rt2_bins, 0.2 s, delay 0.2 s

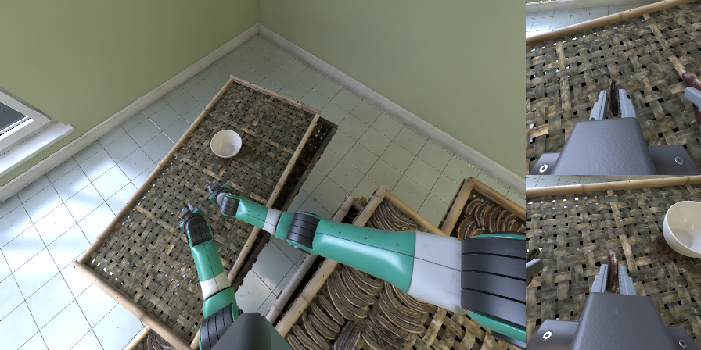R 550 -59 105, 68 -2 -73, -2 -100 0, 17. L 552 75 105, 68 2 -73, 4 -100 0, 18. Base. Camera 238 -41 820, 25 -26 -93, -73 -69 0

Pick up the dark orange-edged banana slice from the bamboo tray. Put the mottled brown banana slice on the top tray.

0 128 128 143 128 128 128 205 128 128 143 128 128 128 200 128 128 128
